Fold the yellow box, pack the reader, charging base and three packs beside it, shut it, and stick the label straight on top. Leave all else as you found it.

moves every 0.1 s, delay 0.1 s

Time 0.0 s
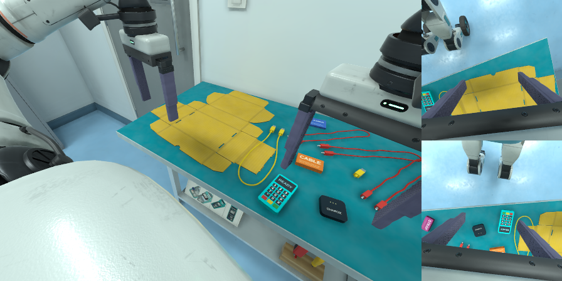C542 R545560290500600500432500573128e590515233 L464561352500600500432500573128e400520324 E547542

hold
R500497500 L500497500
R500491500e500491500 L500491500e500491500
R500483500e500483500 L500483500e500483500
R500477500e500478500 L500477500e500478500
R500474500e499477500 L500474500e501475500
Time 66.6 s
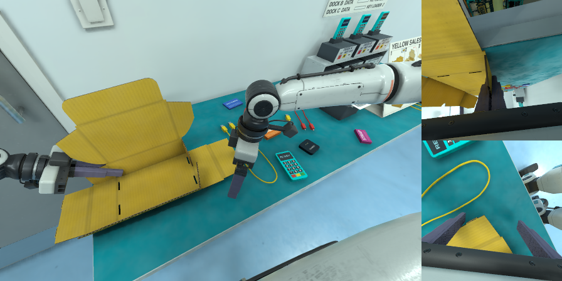C546 R518614323492600497473495404128e596531314 L430614328579554528465503594002e382573234 E480546

R495500499500500498500 L502510499499501502500
R494499499501499498500 L501509499499500502500e499498500
R493499498 L501507499500500501500
R491499497500499499500 L501506499500501501500
R488498496499499500500 L501507499499501503500
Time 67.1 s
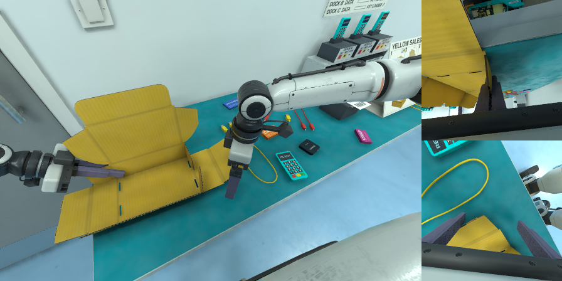C546 R516614323496600499472498404128e592530316 L430615328575560527465503593002e381571235 E480546

R484497495498498504500
R481498494497498508500
R479499493497498509500
R478500491497498508500
R480496493498498504500
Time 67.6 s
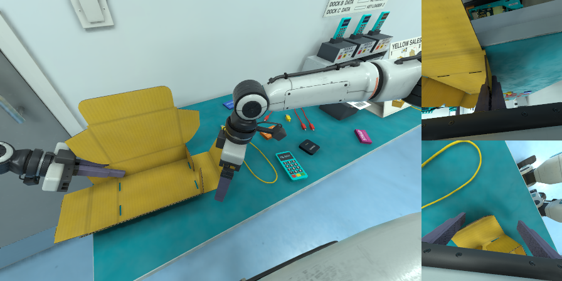C546 R507613319484599495474491404128e591532317 L430616328575561526465503594002e381571236 E480546

R485491496500499498500
R485487495504501492500
R482484494508503489500e455477512
R474485494510507488500
R469489495511512488500
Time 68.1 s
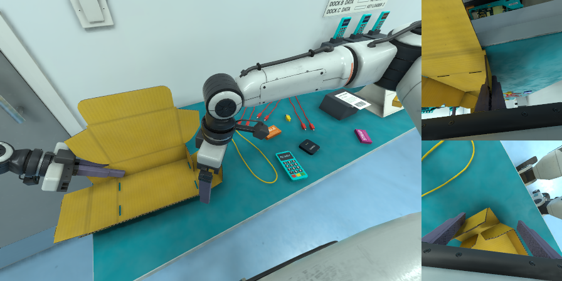C546 R498605316500600506466506406128e570523322 L430615328575561527465502594002e381571236 E480546

R466493496511513490500
R466496496509512493500
R467499496505509497500
R471500495502505499500
R482501497
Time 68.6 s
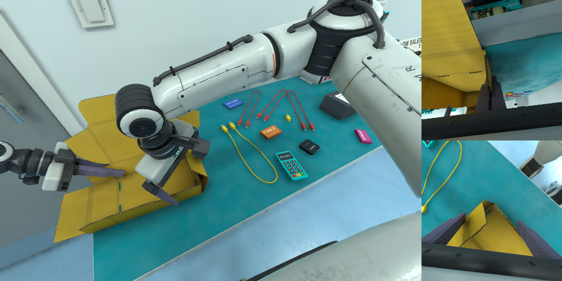C546 R481602314516597519450525417128e540519321 L430615328574561527464502593002e381571236 E480546

hold
hold
hold
R498502500
R490501498498500500500
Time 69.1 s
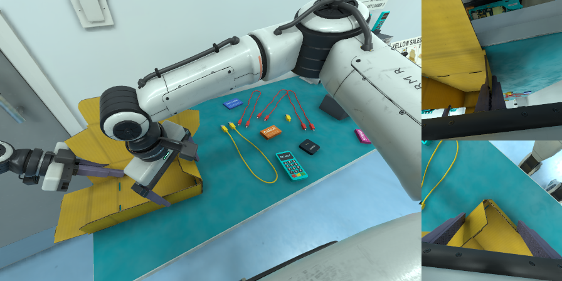C546 R479602313516597519450525417128e539519320 L430615328574561527464502593002e381571236 E480546

R481501494497500500500
R477503493497500500500
R478506493497500500500
R480510494497499501500e483506495
R482513495496499500500
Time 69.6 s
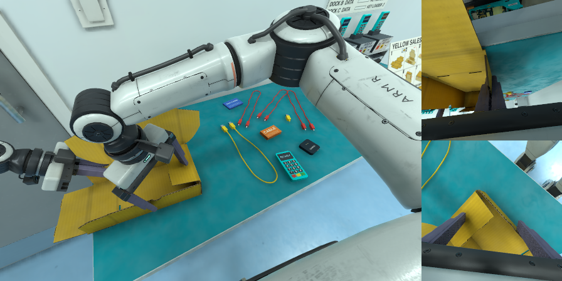C546 R470604310518597515450522416128e529522318 L430615328574561526465502594002e381571236 E480546

R487515497494500499500
R493516498493500499500
R499516499493501500500
R504515499493501500500
R506515499493501500500
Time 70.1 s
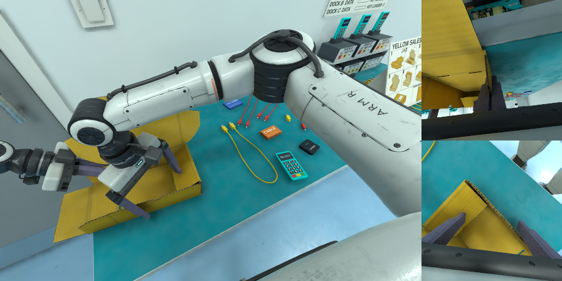C546 R467612308520598503450513414128e526529317 L430616328574561526465502594002e381571236 E480546

R506514499493501501500
R508513499493501500500
R510511500494501499500
R512508502496501499500
R513504503497501499500
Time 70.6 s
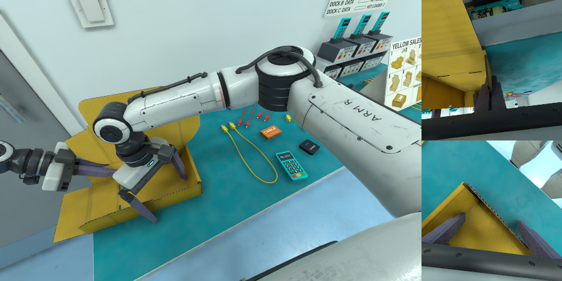C546 R470617308520598494450505414127e529534319 L430616328574561526465502594002e381571236 E480546

R519504505
R523504507
R523504508e519498506
R522503508e514496504 L494506498
R519504506e511501503
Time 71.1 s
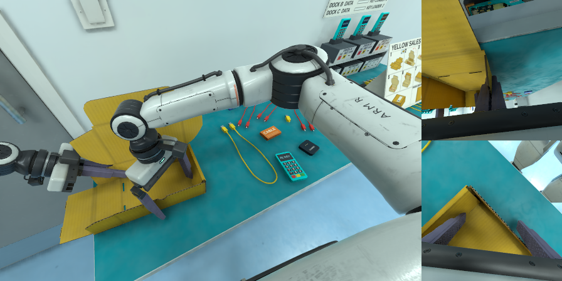C546 R476616310518598493452503412126e536532322 L433616329574561527464503593002e382571236 E480546

R514506504e507504502
R502505501502506498500e497499499
R493502500506506501500
R492496500507507502500
R496490502507506502500
